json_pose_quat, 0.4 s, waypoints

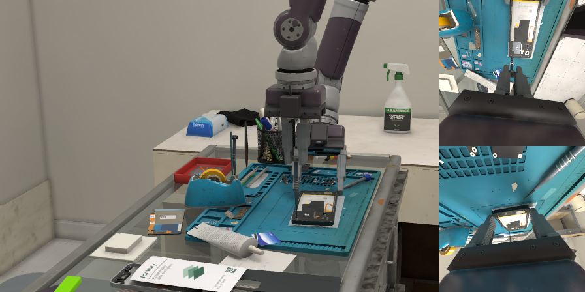R 401 75 27, -8 59 -80, -99 -14 0, 74. L 410 219 130, 0 0 -100, -100 1 0, 14. Base. Camera 121 1414 486, 33 -91 -26, -94 -33 -3
{"right": {"position": [0.401, 0.075, 0.027], "rotation": [0.207, -0.718, 0.620, 0.238], "gripper": 0.074}, "left": {"position": [0.410, 0.219, 0.130], "rotation": [0.001, 0.703, -0.711, -0.002], "gripper": 0.014}, "base": [0.000, 0.000, 0.000]}

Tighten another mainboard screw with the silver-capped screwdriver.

{"right": {"rotation": [0.208, -0.718, 0.620, 0.238], "gripper": 0.068}, "left": {"position": [0.411, 0.219, 0.128], "rotation": [0.001, 0.357, -0.934, -0.002], "gripper": 0.000}}
